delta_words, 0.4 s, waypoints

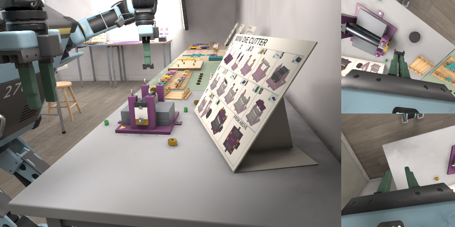R -242 123 469, 0 100 -1, 18 1 98, 37. L -87 125 935, 0 100 1, -12 -1 99, 5. Base. Camera 311, -1 33 94, 100 4 0

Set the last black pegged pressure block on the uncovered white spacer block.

R left 1 down 1 tipaway 1 L right 16 down 20 near 60 cw 17 close 5 B501500500
